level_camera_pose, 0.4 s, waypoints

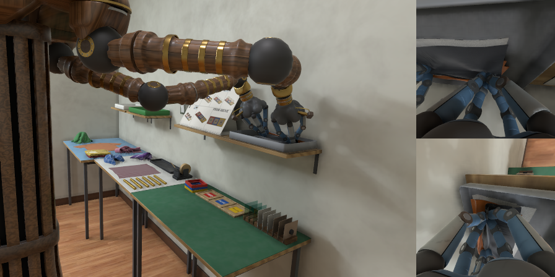R 369 189 1174, 37 85 37, -92 30 24, 1, tips 0 -8 179, 17 3 179, 3 13 180, -11 0 179. L 273 188 1317, 51 85 15, -85 46 26, 0, tips 0 8 182, 11 0 184, -6 -9 183, -17 0 173. Base. Camera 627, 1 17 98, 100 -5 0
R592547544537585537408530524001t500500500i500500500m500500500r500500500 L568547579551585515415546526000t500500500i500500500m500500500r500500500 B500500500

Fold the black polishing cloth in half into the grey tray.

R593547544537585537408530524000t500521486i469497479m497466475r531500477 L568547580551585515415546526000t500486492i476500488m504523488r504500499
